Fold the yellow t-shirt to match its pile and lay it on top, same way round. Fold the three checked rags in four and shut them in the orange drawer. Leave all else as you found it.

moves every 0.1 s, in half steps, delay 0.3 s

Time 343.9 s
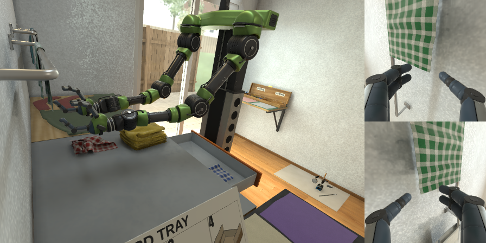C521 R365564465432447449543415532055t500463646i512535647m488535647e469564561 L399565419432447449457585468054t500536645i512465646m488465646e522564490

R472484480 L472484480
R471486479 L471486479
R472488480 L472486480
R481484486 L481484488
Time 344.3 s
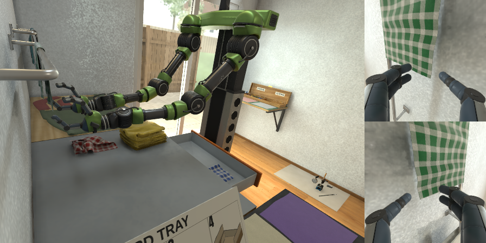C521 R360561462432447449543415532055t500463646i512535647m488535647e464560557 L394562415432447449458585468054t500536645i512465646m488465646e516559487

R492484495 L492482495
R500486500
hold
L505492503
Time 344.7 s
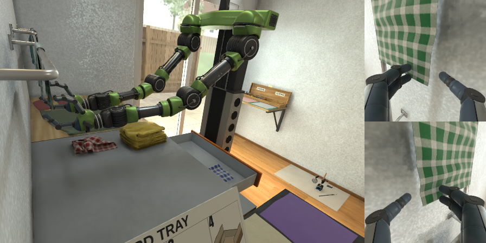C521 R356560458432447449543415532055t500463646i512535647m488535647e460554553 L390560412432447449458585468054t500536645i512465646m488465646e511553484

hold
hold
hold
R504494505
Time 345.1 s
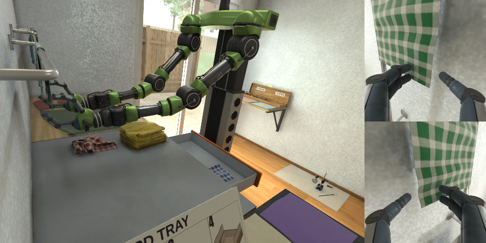C521 R356559458432447449543415532055t500463646i512535647m488535647e460554553 L390559412432447449458585468054t500536645i512465646m488465646e511553484

Rt500504500i500496500m500496500 Lt500496500i500504500m500504500
Rt500505500i500495500m500495500 Lt500495500i500505500m500505500
Rt500505500m500495500 Lt500495500
Rt500505500i500495500m500495500 Lt500495500i500505500m500505500
Rt500505500i500495500m500495500 Lt500495500i500505500m500505500
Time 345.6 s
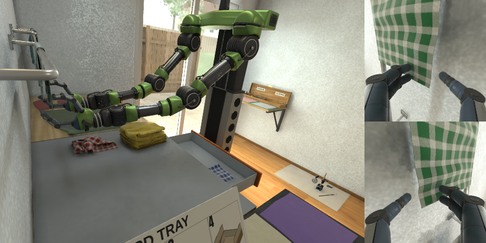C521 R356559458432447449543415532052t500465646i512534647m488534647e460554553 L390559412432447449458585468051t500535645i512466646m488466646e511553484

Rt500505500i500495500m500495500 Lt500495500i500505500m500505500
Rt500505500i500495500m500495500 Lt500495500i500505500m500505500
Rt500505500i500495500m500495500 Lt500495500i500505500m500505500
Rt500505500i500495500m500495500 Lt500495500i500505500m500505500
